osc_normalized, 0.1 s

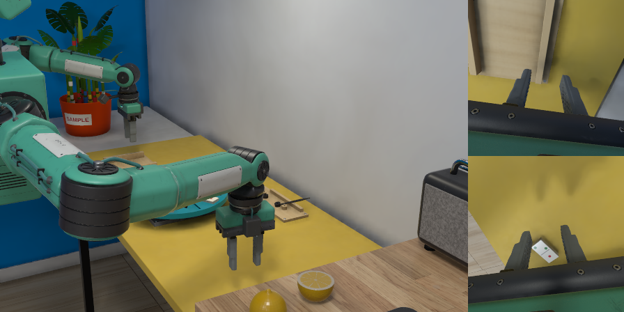R 445 -497 843, 0 1 -100, 99 -12 0, 42. L 513 417 845, 0 0 -100, 2 100 0, 42. Base. Camera -94 -1458 1461, 44 83 -33, 88 -47 0

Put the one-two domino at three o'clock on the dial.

[-0.026, -0.105, -0.058, -0.002, -0.001, 0.194, 0.24, 0.000, -0.002, 0.002, 0.000, 0.000, 0.000, 0.24, 0.000, 0.000, 0.000]
